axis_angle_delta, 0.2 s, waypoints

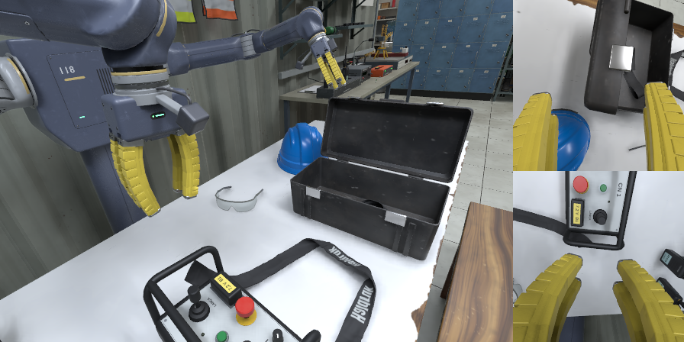R 649 -176 331, -1 -5 -100, -16 -99 5, 39. L 614 566 360, 54 -13 -83, 20 -94 27, 96. Camera 965 -349 536, -56 69 -46, 80 60 -8

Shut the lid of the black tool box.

right position: 0.0 0.0 0.0; gripper: 3.8
left position: 0.3 -0.1 -0.5; rotation: 0.89 0.00 0.45 0.1; gripper: 9.6
